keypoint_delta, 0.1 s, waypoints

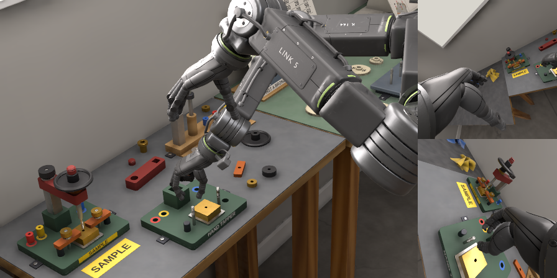R -103 910 1327, -2 100 2, -99 -2 13, 26, tips 12 20 104, 20 59 105, 5 59 105, -8 34 57, -18 32 50. L -41 538 1022, 0 100 0, 97 0 -26, 81, tips 13 10 103, 18 -89 104, 3 -90 105, -11 -90 102, -24 -88 86. Base. Camera 1010, -3 50 87, 100 7 0

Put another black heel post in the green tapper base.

R542474613506500499497500500t500499500i500501500m500501500r500500499l500500500 L500500501500500499499500499 B500500500
